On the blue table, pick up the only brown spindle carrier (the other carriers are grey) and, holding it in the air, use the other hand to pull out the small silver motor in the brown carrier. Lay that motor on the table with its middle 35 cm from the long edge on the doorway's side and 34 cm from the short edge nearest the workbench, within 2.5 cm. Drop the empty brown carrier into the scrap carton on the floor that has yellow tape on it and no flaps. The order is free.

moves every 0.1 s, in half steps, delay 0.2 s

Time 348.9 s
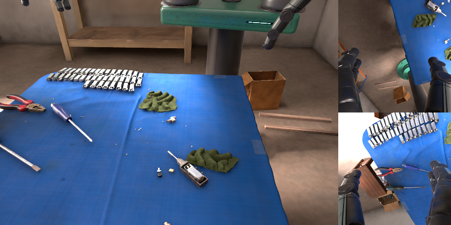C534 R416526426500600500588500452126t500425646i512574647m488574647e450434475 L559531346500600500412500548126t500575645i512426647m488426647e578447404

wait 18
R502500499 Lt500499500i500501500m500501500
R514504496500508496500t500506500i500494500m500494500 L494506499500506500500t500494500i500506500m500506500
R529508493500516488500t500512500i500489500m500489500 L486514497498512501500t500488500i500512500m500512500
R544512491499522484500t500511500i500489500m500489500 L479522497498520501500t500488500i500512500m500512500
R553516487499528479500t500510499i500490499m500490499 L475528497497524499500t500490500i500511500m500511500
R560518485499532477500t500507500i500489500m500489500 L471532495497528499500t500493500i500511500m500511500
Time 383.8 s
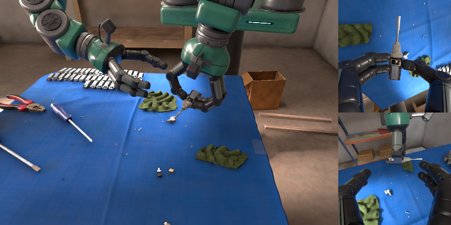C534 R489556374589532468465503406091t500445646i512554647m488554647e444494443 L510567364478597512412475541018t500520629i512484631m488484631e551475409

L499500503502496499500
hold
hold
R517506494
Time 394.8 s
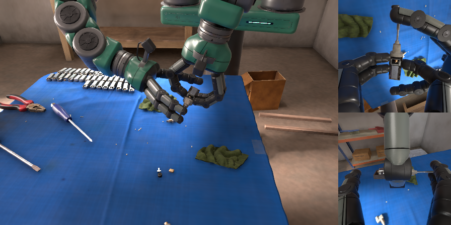C534 R509564366589532467465500406126t500425646i512574646m488575646e457499435 L510566365477597512410474535018t500520630i512485630m488485631e551474409

Rt500509499i500489500m500488500
Rt500507500i500489500m500488500
Rt500506500i500489500m500488500
Rt500505500i500489500m500488500
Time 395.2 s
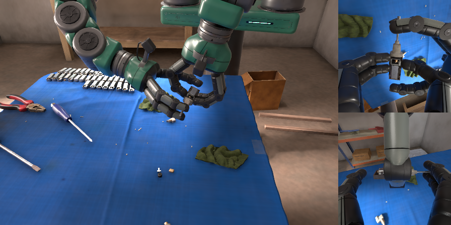C534 R509564366589532467465500406104t500438646i512559647m488561647e457499435 L510566365477597512410474535018t500520630i512485630m488485631e552474409

Rt500506500i500489500m500488500
Rt500507500i500488500m500488500
Rt500508500i500488500m500488500
Rt500509500i500489500m500498500
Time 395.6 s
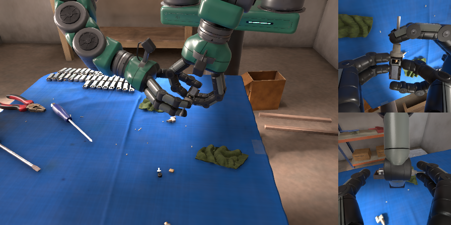C534 R509564366589532467465500406084t500446646i512546647m488547647e457499435 L510566365477597512410474535018t500520630i512485631m488485631e552474409

R501500502t500509500i500495500m500502500
Rt500509500i500496500
R500500500t500497500i500499500m500499500
Rt500501499i500495499m500493499
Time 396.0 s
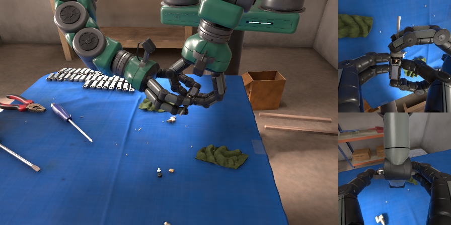C534 R509565366589532467465500406068t500455646i512535647m488544647e457499435 L510566365477597512410474535018t500520630i512485630m488485631e552474409

Rt500507499i500492498m500489499
Rt500513499i500489498m500487499
Rt500512499
Rt500514498i500490499m500489499
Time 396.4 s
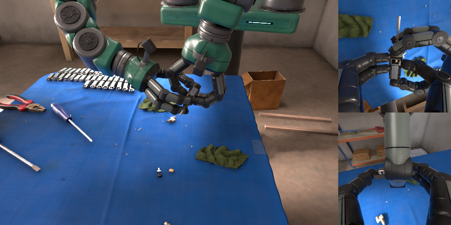C534 R509565366589532467465500406060t500456646i512529645m488538646e458499435 L510566365477597512410474535018t500520630i512485630m488485631e551474409

Rt500515498i500491499m500489499
R498500501i500491499
Rt500515498i500492499m500489499
hold
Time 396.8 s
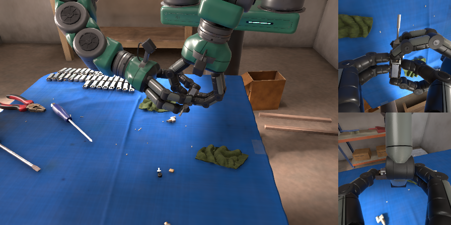C534 R509565367589532467465500406052t500459645i512524646m488533646e457499435 L510566365477597512410474535017t500519630i512485631m488485630e551474409

R500498500
R501498502
Rt500513498i500493498m500491498
Rt500512498m500492498
Rt500510499i500494499m500492499
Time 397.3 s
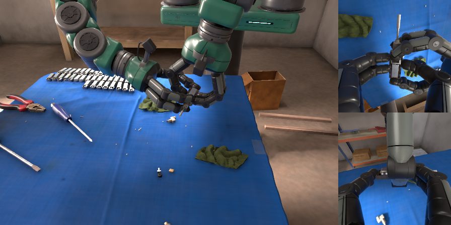C534 R509565367589532467465500406051t500460645i512524646m488533647e457499436 L510566365477597512410474535017t500519630i512485631m488485630e552474409

Ri500495499m500493499
hold
Rt500509499
hold
hold
Rt500513498i500492498m500490498
hold
Rt500515498i500490498m500488498
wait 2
Rt500512499i500494499m500492499
Rt500500501i500509501m500504501
Rt500487501i500526501m500518501
Rt500483500i500530500m500522500
R500500500t500483499i500531498m500523498 Lm500505498
Rt500492499i500517498m500517497
Ri500506499m500507498
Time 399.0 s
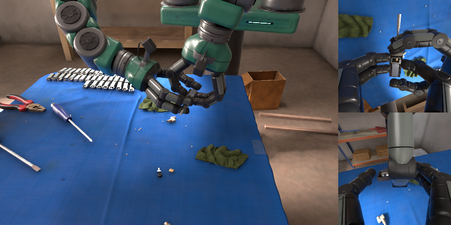C534 R509565367589532467465500406083t500448646i512548648m488549648e457499436 L510566365477597512410474535017t500519630i512485631m488485630e551474409

Ri500499500m500500501
Rm500496501
hold
hold
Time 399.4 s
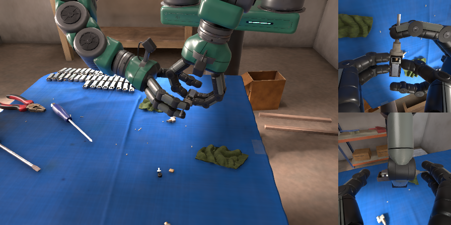C534 R509565367589532467465500406098t500443646i512557646m488559646e457499436 L510566365477597512410474535017t500519630i512485631m488485630e551474409

hold
R492498503
R484494505
R477492508
R473490510
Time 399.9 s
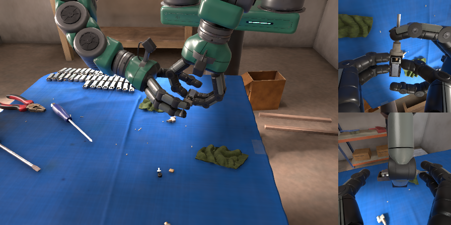C534 R508564367589532467465500406096t500443646i512557646m488556647e456499436 L510566365477597512410474535017t500519630i512485631m488485630e551474409

R468488513
R465486513 L500498500
R464482514498500497500 L500494500503500508500
R465480513496500491500 L502490499505500516500
